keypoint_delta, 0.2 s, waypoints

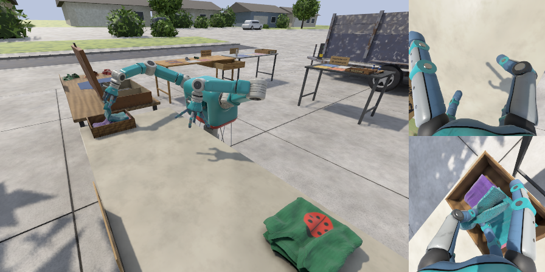R -689 461 1304, -44 84 -31, 70 54 47, 2, tips 0 -7 123, 76 0 122, 0 9 123, -75 0 122. L -71 463 980, -21 97 -14, 16 18 97, 91, tips 0 52 123, 96 0 109, 0 -52 123, -92 0 112. Base. Camera 640, 0 49 87, 100 1 0

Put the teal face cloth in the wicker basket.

R525525520508507505502501501t500517489i500500500m500476483r500500500 L501501501498498495500500504t500501500i500500500m500500500r496500496 B500500500
